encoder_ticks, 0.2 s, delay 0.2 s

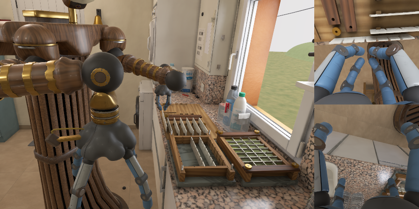R joints 74 95 -82 106 97 -96 -57, 615 -468 323, 0 0 -100, 0 100 0, 195, tips 0 -110 179, 109 0 179, 0 109 179, -109 0 179. L joints -14 83 103 141 -76 -88 35, 304 520 135, 1 -1 -100, 96 -29 1, 22, tips 0 21 179, 21 0 179, 0 -21 179, -21 0 179. Torso joints 431. Base. Camera 895 -788 697, -41 84 -35, 89 45 4
2887,3133,1118,3254,3157,953,1400,195,0,-110,179,109,0,179,0,109,179,-109,0,179,1891,2994,3215,3651,1187,1044,2446,22,0,21,179,21,0,179,0,-21,179,-21,0,179,431,0,0,2048

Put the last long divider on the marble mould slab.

2887,3133,1118,3252,3156,952,1399,195,0,-110,179,109,0,179,0,109,179,-109,0,179,1927,2987,3207,3648,1182,1044,2453,23,0,21,179,21,0,179,-1,-22,179,-21,0,179,431,0,0,2048
